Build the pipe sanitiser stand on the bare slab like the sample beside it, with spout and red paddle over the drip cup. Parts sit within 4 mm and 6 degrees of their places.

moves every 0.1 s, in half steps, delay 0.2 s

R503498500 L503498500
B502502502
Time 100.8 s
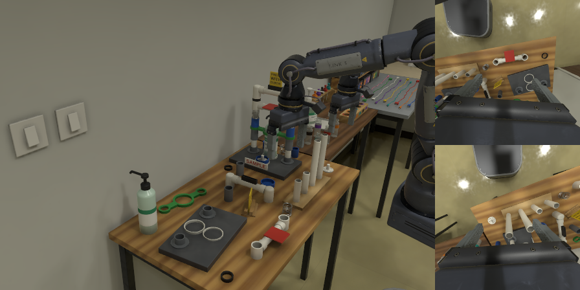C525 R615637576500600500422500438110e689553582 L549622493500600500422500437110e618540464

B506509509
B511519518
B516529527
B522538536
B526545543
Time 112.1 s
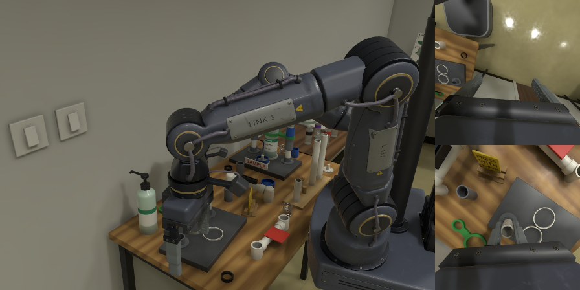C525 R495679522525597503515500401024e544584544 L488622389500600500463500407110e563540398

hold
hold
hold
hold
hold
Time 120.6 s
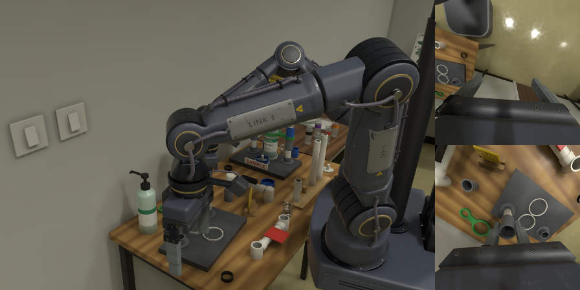C525 R494667521500600500516500401032e556569550 L488622389500600500463500407110e563540398

R501508501
hold
hold
hold
R503506500
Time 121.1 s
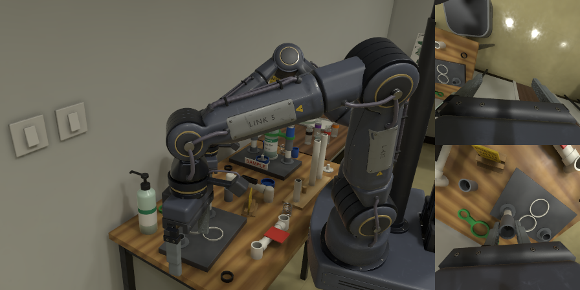C525 R494670521500600500516500401032e555571550 L488622389500600500463500407110e563540398

R503514500
R503520500
R503518500500500500515
R503512500
R503508500
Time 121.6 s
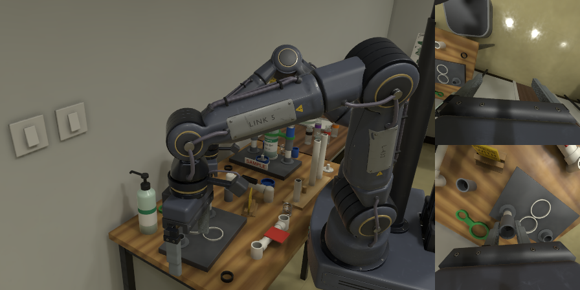C525 R494673521500600500516500401032e554572550 L488622389500600500463500407110e563540398

hold
hold
R501498501
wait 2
R503496500
R503480500
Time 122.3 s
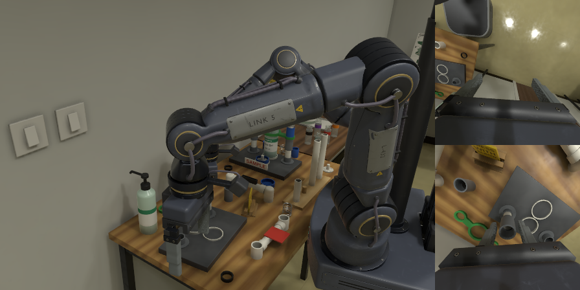C525 R494674521500600500516500401047e553573550 L488622389500600500463500407110e563540398

R503462500499500501525
R501448501
R508446506
R530462530500500497500
R558486556500500494500e542478541
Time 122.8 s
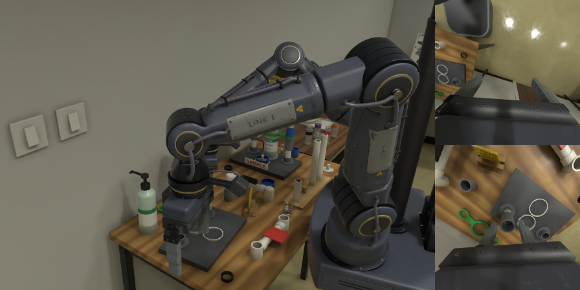C525 R494667521500600500516500401047e556570550 L488622389500600500463500407110e563540398

R581508581500500492500e551480554
R594520593500500492500e557482554
R598528597502500490500e557484548
R601530598503500489500e557488546
R597528596503500489500
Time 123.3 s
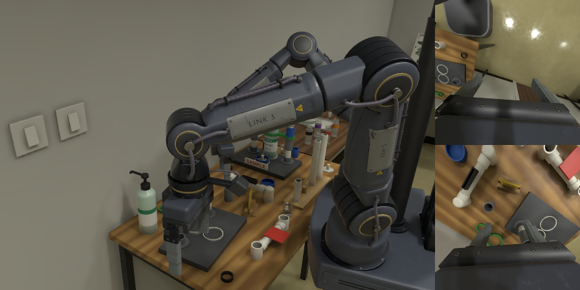C525 R511666538505600500516499401072e567563559 L488622390500600500463500407110e563540398

R595530594502502487500
R595532594502502487500
R595538594502500487500
R589546587502500490500
R581552575500500492500
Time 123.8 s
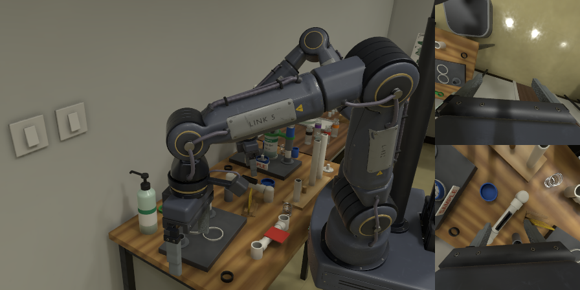C525 R534674561514599502515500401072e581561570 L488622390500600500463500407110e563540398

R561552553
R533540524501500499500
R514522506
R506508500501500499500
hold
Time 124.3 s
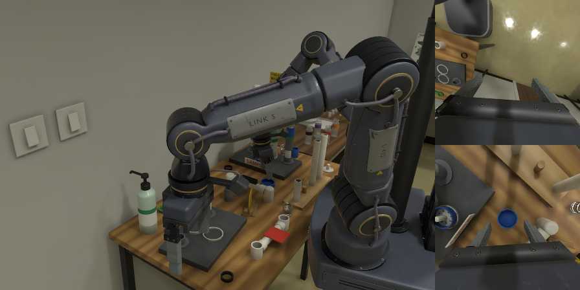C525 R551686577520598503515499401072e585565576 L488622390500600500463500407110e563540398

hold
hold
hold
R500498500
R499498499
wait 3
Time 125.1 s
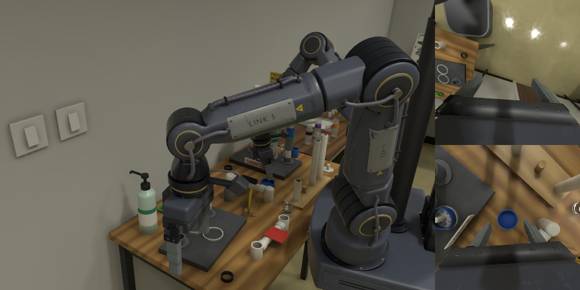C525 R551687577521598503515500401072e584566576 L488622390500600500463500407110e563540398

R507518502
R510536502
R513546502e485530516
R510542502501500501471e486528515
R508528500
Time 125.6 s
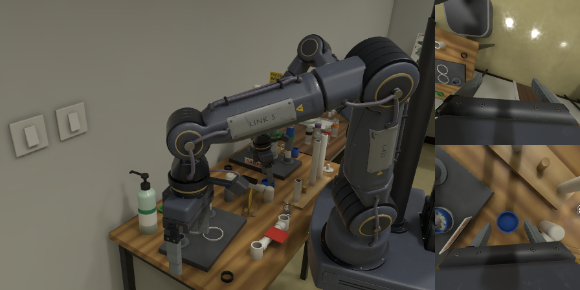C525 R552692577521598503515500401072e583568577 L488622390500600500463500407110e563540398

R506514500
R503504500
hold
hold
hold
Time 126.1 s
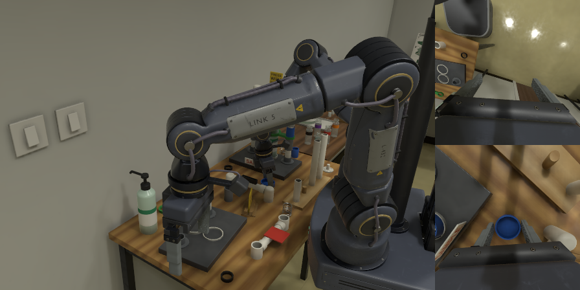C525 R553697577520598503515500401055e581572579 L488622390500600500463500407110e563540398

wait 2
R501482499
R500460497
R495428488
R484406474
R467408449
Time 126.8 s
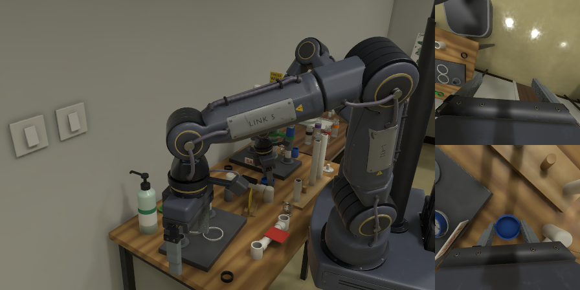C525 R553694577520598503515500401055e582570578 L488622390500600500463500407110e563540398

R453422427
R441446408
R436468399
R432484392
R430492389e430520466
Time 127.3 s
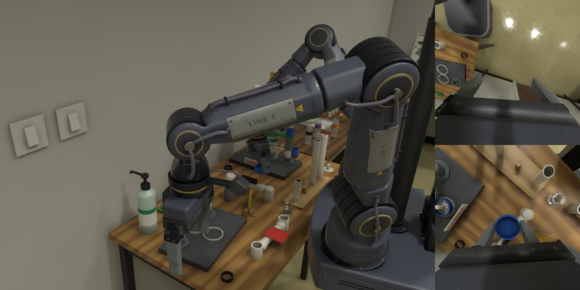C525 R543673563520598504515501401055e585559569 L488622390500600500463500407110e563540398

R434498390
R434500390
R434500387
R435500392
R432504392
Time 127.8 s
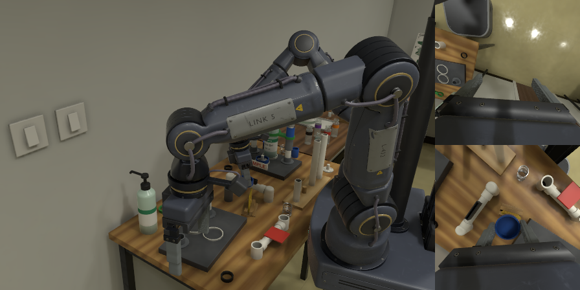C525 R525671535521598504515501401055e567563559 L488622390500600500463500407110e563540398

R431510393
R432522394
R437536400499498501500e437566433
R452554425e446570446
R467568451
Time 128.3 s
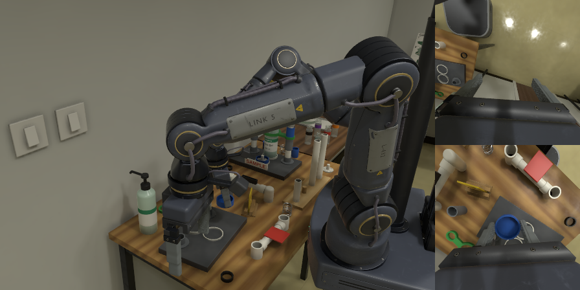C525 R507674507521598504515501401055e549573541 L488622389500600500463500407110e563540398

R483562475
R496544493
R501522501
hold
hold
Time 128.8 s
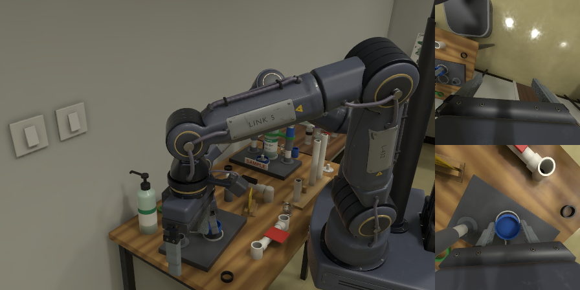C525 R499688494521598503516500401055e540587531 L488622389500600500463500407110e563540398

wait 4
R503498503
hold
hold
hold
R503500500
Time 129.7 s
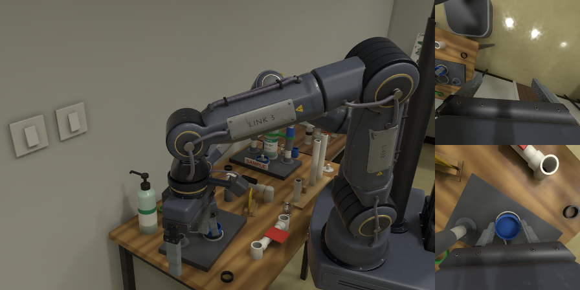C525 R499689495520598503516500401055e540587531 L488622389500600500463500407110e563540398

R503502500
R503506500
R503510500
R503512500
R504512502
R503508503
hold
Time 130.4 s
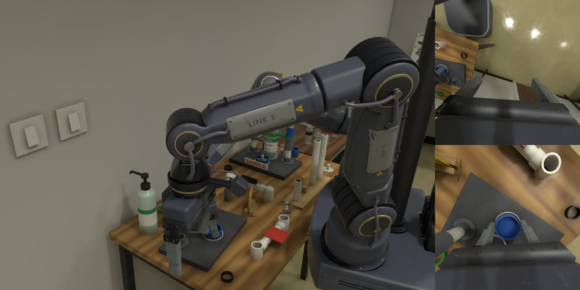C525 R500691495520598503516500401055e539588531 L488622389500600500463500407110e563540398

R501500501
hold
hold
R503500500500500500515
hold
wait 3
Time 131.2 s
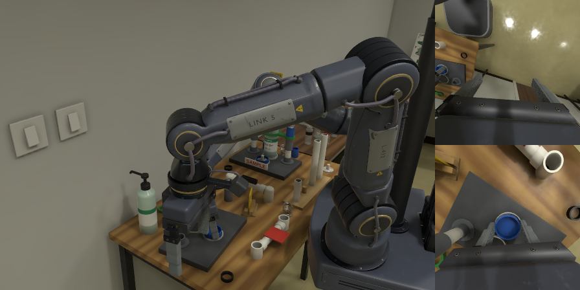C525 R500692495520598503516500401055e539589531 L488622389500600500463500407110e563540398

R501498501
L507502510500500500460
L513506523500502500460
L521516551500508503460
L530526581501518504460
L534534604503526506460
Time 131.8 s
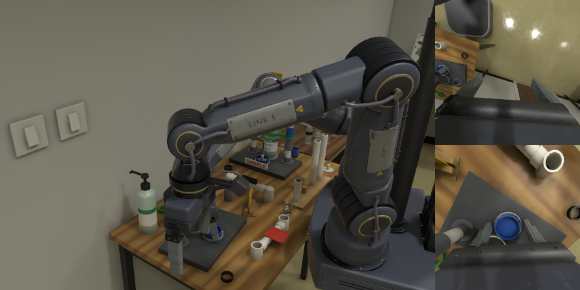C525 R500692495520598503516500401070e539589531 L489623391501600500463500407102e564540398

L535540617504532507468
R500490500 L533540621505536509500
R497478500 L534540622508538509500
R503464506500502500471 L533538621508538509500
R516456518 L534538622510540508500
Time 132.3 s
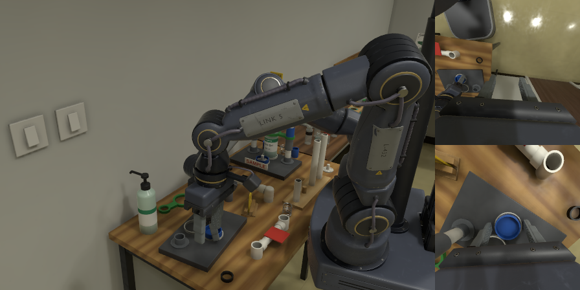C525 R500692495521598503516500401070e539589531 L497632417495600503442499418043e568539398

R538448536500504500500 L537538625511542509500
R559440554499506499500 L539536621512540508500
R576430569500508497500 L542534621512542508500
R582428574500508497500 L544532621515542508500
R584430575500508497500e580430565 L547530619517540507500
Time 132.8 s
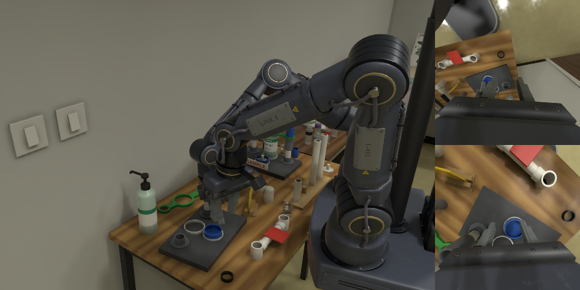C525 R506680501521598503513500401046e546578538 L505642448491599513417500444041e562540400

R587428576500510497500 L554530621518540505500
R587428576500510497500 L557528618518540505500
R588430574500512497500 L563530615520542504500
R588432577499510496500 L569528613521542503500
R591436580499508496500 L573530612521540503500
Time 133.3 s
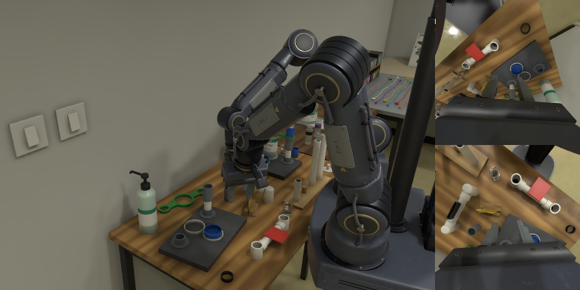C525 R527662520522598501505500400041e568559553 L518650478493595530403500477041e547542408

R591440580500508497500 L576528606521540500500
R592444581500508497500 L581530602521540500500
R590446583502506496500 L584530599521540497500
R589452581500504497500 L584532597520538495500
R590456583501506499500 L584534594519538494500
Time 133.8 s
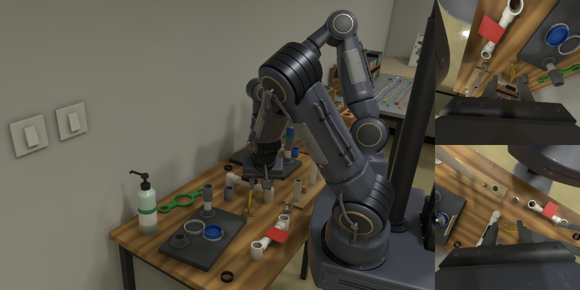C525 R549647541524597499497499400041e598545558 L537658506506588546401500513041e532548426

R597460585501506499500 L590534594519540494500
R598470582500506497500 L586534590519538494500
R599482580500504497500 L585536585517534492500
R592502573500504497500 L568534570513528494500
R582526558 L548526548509518495500
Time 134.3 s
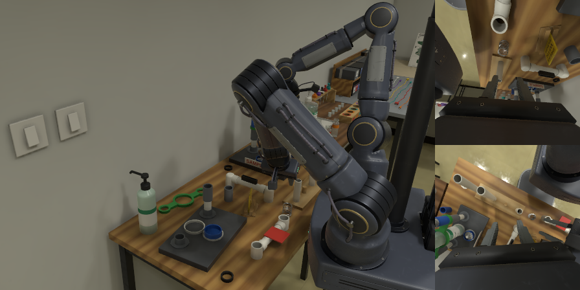C525 R573636562525597497492499400041e624539549 L560667530528579554411500546041e521563450

R564542539501502499500 L525516528506510497500
R540542518 L509506510
R518530505
R506514500
hold
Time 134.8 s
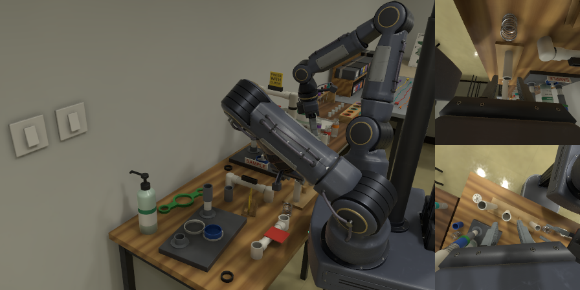C525 R591643575526597496489499401041e630538544 L571673542540574554419500559041e517576462

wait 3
R502498496
R500498494 L502498496
hold
hold
L500498497
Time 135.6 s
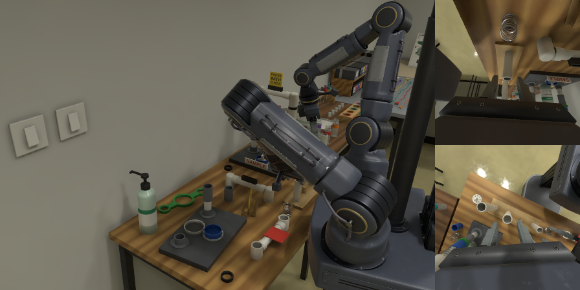C525 R592645575526597497489500401041e629539545 L571673542539574554419500559041e517575462

hold
R502500496
R504512496
R509526498
R514544498
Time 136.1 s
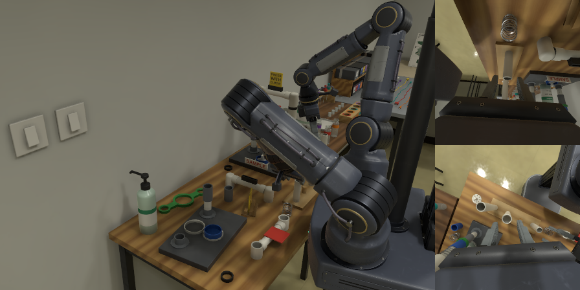C525 R592645575526597497489500401041e629539545 L571673542539574554419500559041e517575462

R517556498
R516552497
R513540496503500500471
R507524496
R506512497
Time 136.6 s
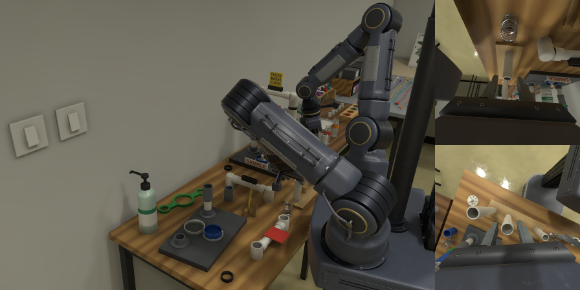C525 R595657575526597497489499401041e624540550 L571673542539574554419500559041e517575462

hold
hold
hold
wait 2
R500480497
R500460497
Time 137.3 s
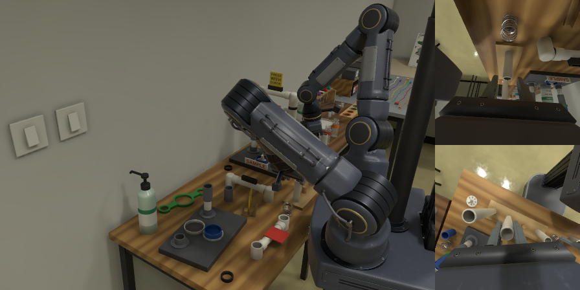C525 R596660574526597498489500401024e622541552 L571673542539574554419500559041e517575462

R500450497
R495454497
R463468504500504500500
R423482510500506500500
R389494514499508499500
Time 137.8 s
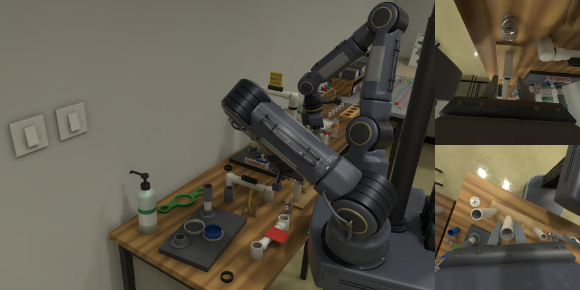C525 R596652574526597498489501401024e627539546 L571673542539574554419500559041e517575462

R369496513500508500500
R364498510500510500500
R365496505500510503500e415538552
R367490496500510503500
R375482483501510501500
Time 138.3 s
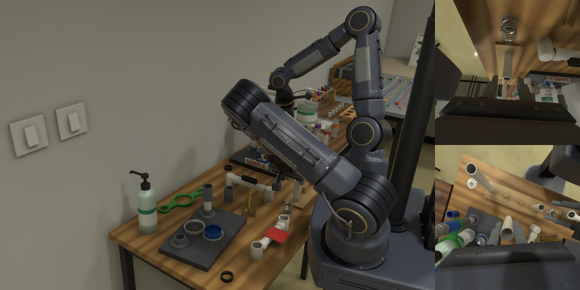C525 R571649578526596496483500401024e611544559 L571673542539574554419500559041e517575462

R397468458501508501500
R424454434501508501500
R443442409501508501500
R448438391500506500500
R441446386499506501500
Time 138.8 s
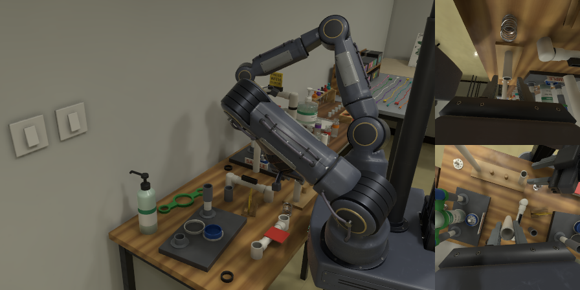C525 R539643571525597494474500403024e593551564 L571673542539574554419500559041e517575462

R430452389499506501500
R415460393500506500500
R409468399499506499500
R403474404499506501500
R400478410499506501500
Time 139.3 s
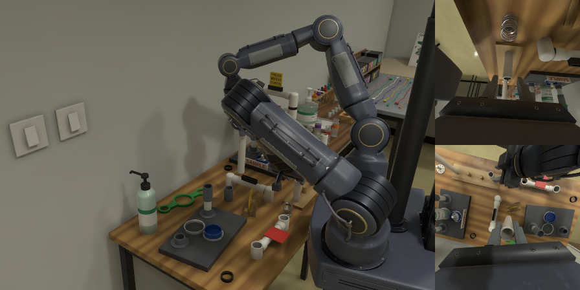C525 R524631546524597492469500405024e582551555 L571673542539574554419500559041e517575462

R408486419500506500500
R426496435500506500500
R455506462
R480514483
R495512497
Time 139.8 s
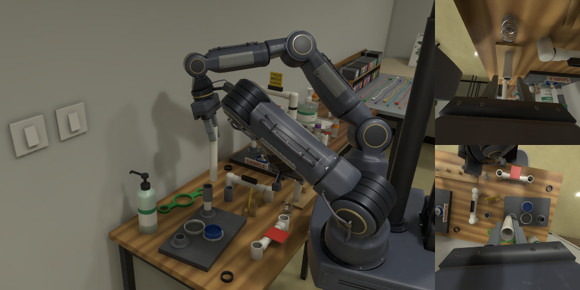C525 R498626523525596491464500407024e560561543 L570673542539574554419500559041e517575462

hold
hold
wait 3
R504498499
hold
R503498500
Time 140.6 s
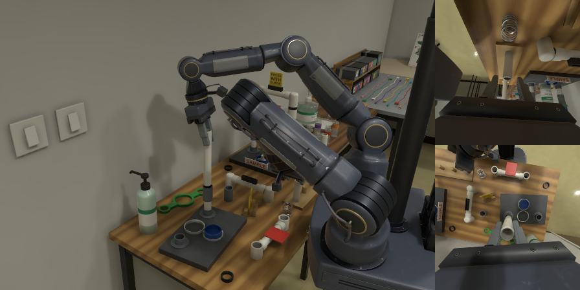C525 R495628521524596490463500407024e557563541 L571673542539574554419500559041e517575462

hold
hold
Re498506507
R501502499
R503506500
R501510501
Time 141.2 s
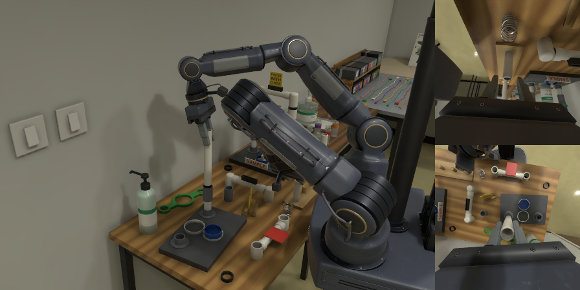C525 R495628521524597490463500407024e558563542 L571673542539574554419500559041e517575462

R501510499
R501512499
R501510499
R501506499
hold
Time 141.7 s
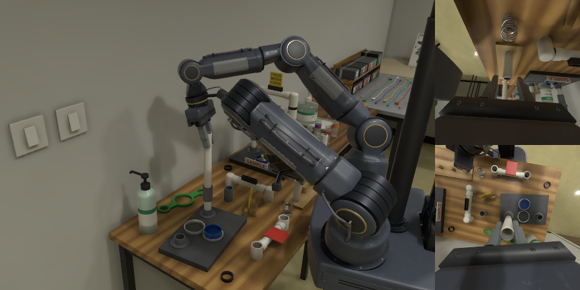C525 R495630521524596490463500407024e557564543 L571673542539574554419500559041e517575462

hold
R501506499 L507508505
R501514499 L511520512
R503520500 L517534522
R503518500500500503515 L520540528
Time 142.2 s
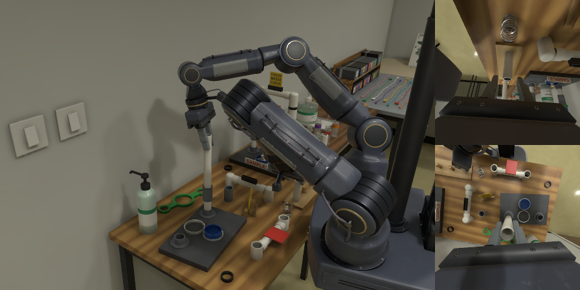C525 R495632521524596490463500407024e557564543 L571674542540574554419500559041e518575463

R501514499 L520536525
R501506499 L516526518499500501471
L509516510
R503500497 L505506506500500500500
L503502500
